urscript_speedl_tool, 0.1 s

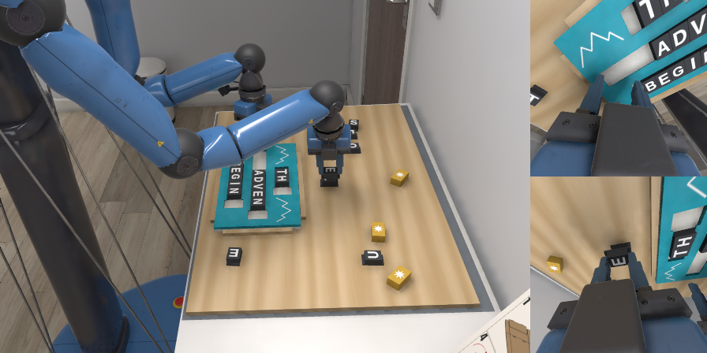R 113 729 995, 7 97 25, -99 5 10, 33. L -67 740 1138, 0 99 -10, -68 -8 -73, 49. Base. Camera 1590, -3 60 80, 100 6 0

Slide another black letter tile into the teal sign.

speedl(in_tool([0.037, 0.165, -0.016, 0.03, 0.11, -0.17]), a=5) # right
rq_move(190) # right
speedl(in_tool([-0.066, -0.261, -0.026, 0.16, -0.11, -1.26]), a=5) # left
rq_move(122) # left
set_base([0.000, 0.000, 0.00])
